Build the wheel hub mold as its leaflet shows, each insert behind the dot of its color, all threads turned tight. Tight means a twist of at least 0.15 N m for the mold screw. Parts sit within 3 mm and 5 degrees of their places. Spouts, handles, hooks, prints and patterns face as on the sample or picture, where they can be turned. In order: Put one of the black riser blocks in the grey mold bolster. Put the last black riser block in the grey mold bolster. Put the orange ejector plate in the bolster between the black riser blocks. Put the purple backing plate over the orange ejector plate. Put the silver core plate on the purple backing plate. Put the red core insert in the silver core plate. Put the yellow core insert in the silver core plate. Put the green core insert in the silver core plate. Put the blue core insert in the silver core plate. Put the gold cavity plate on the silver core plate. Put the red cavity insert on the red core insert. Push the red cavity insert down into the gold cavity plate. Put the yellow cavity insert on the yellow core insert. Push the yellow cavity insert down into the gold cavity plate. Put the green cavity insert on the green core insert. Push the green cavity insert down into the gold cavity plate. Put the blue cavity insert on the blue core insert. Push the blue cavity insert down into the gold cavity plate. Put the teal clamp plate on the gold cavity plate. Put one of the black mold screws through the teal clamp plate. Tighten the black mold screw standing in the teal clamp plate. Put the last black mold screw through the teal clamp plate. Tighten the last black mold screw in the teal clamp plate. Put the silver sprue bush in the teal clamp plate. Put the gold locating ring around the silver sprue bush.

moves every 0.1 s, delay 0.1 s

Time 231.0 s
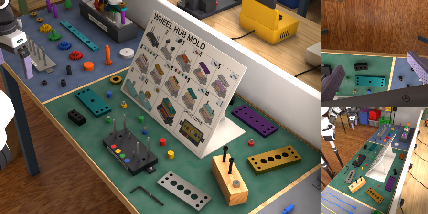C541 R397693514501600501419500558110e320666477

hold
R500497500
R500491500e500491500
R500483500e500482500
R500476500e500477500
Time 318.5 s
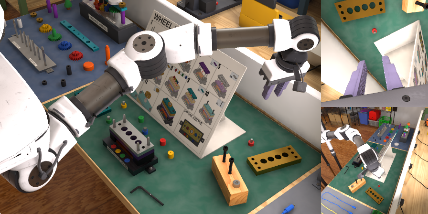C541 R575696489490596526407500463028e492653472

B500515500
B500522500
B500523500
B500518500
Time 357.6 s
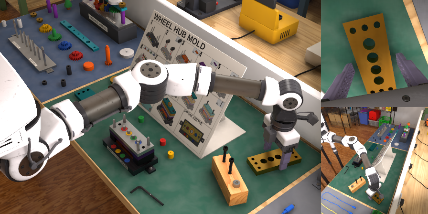C541 R584746478502600501535500406074e492678479

R500502500
hold
R500500500500500500460
R500500500500500500460
R500500500500500500460
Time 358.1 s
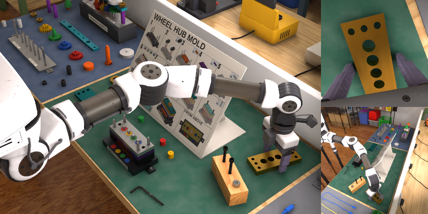C541 R584748478502600501535500406074e493679479

R500500500500500500460
R500500500500500500490
R500500500500500500490
R500500500500500500490
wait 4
R500494500
R499485500
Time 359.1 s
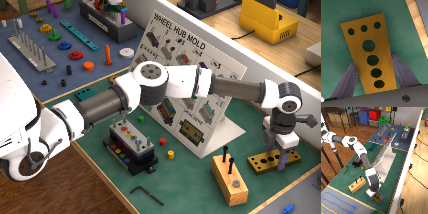C541 R584748478502600501535500406058e493679479

R496469501
R492455501500501499500
R485446501500507499500
R478448502499514500500
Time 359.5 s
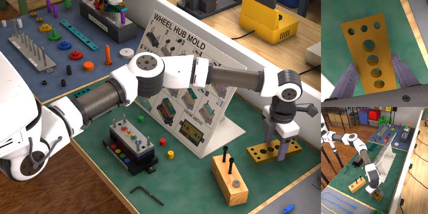C541 R581736479502600501533500406058e490674481

R474450503499517501500
R471450503500516501500
R468449503500516500500
R465452504500516500500
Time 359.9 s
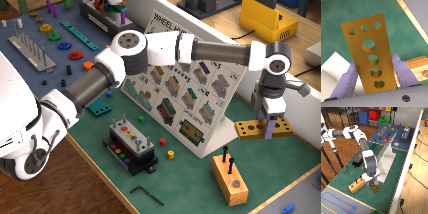C541 R570716480501600501511500401058e481662488

R460459505500516500500
R455466504499516500500
R452477505499518500500
R450488505500519501500
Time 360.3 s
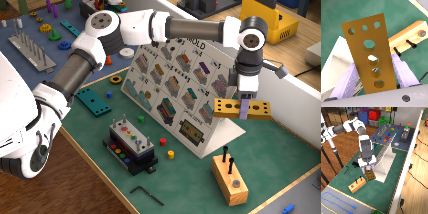C541 R553702482502600500487500401058e465653496

R448499505500518501500
R447505505500517500500
R446509505499517500500
R445510505499516500500
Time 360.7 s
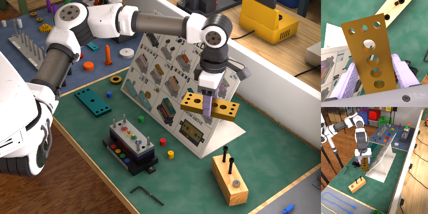C541 R531703484501600500461501408058e445652504

R446511505500516500500
R446511505500516500500
R446512505500516501500
R446511505500515501500
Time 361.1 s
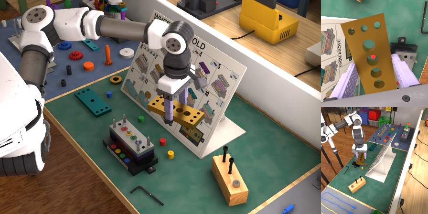C541 R508709486501600500441501419058e423656509

R446511505500515500500
R448512505499515500500
R456513504499514500500
R467514503500511500500
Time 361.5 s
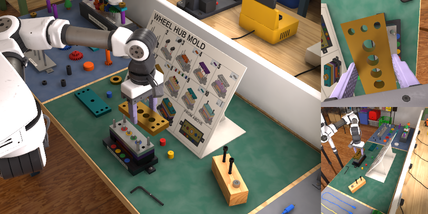C541 R486716488500600500425500434058e400662508

R481514502
R492512500500501499500
R499506500500500499500
hold
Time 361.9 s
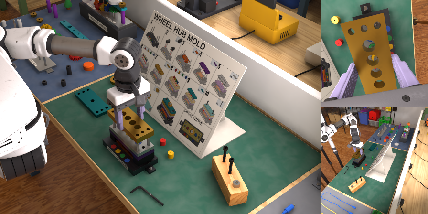C541 R479722489501600501420501440058e389668506

hold
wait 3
R500498499
R500499499
R499500500
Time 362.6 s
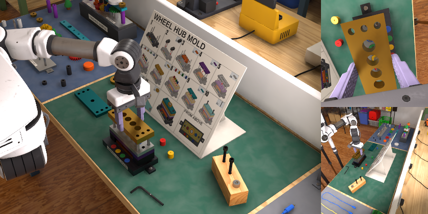C541 R479723489501600501420501440058e389668506

R499500500499500500500
R499501500
R500501499
R500501499
